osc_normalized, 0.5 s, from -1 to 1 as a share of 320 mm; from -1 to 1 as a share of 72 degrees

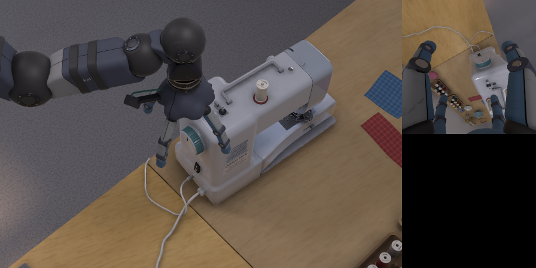R 415 286 375, 0 0 -100, 0 100 0, 150, tips 0 -86 147, 86 0 147, 0 86 147, -86 0 147. Base. Camera 791 -285 1434, -27 46 -85, 86 52 0

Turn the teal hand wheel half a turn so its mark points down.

[0.005, -0.006, -0.037, 0.046, -0.100, -0.042, -0.83, 0.000, 0.032, 0.000, -0.033, 0.000, 0.000, 0.000, -0.033, 0.000, 0.033, 0.000, 0.000, 0.000, 0.000, 0.000]
